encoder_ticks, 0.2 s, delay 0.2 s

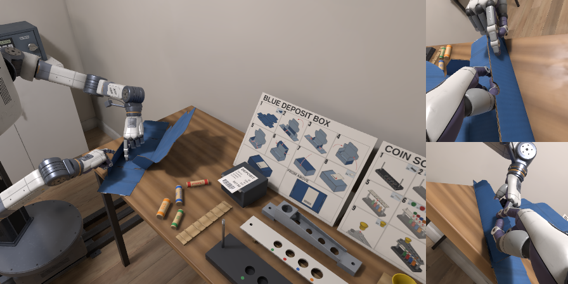R joints 14 27 -12 112 68 -60 -42, 529 -115 801, 34 36 -87, 39 79 48, 0, tips 33 78 95, 31 114 119, 5 40 64, -10 38 59, -22 37 54. L joints 60 20 -56 76 80 -76 -42, 590 23 793, 0 4 -100, -8 100 4, 0, tips 32 -78 94, 28 -111 121, 5 -40 64, -10 -38 59, -22 -38 55. Torso joints 583. Base. Camera 962 -979 1553, -3 81 -58, 100 4 0
2205,2359,1910,3322,2826,1360,1565,0,33,78,95,31,114,119,5,40,64,-10,38,59,-22,37,54,2733,2275,1411,2909,2955,1180,1568,0,32,-78,94,28,-111,121,5,-40,64,-10,-38,59,-22,-38,55,583,0,0,2048

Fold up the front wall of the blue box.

2003,2338,1980,3449,2825,1512,1488,0,33,78,94,26,114,119,5,40,63,-9,38,59,-22,37,54,2734,2273,1404,2908,2951,1174,1568,0,32,-78,94,32,-107,122,5,-40,64,-10,-38,59,-22,-38,55,582,0,0,2048
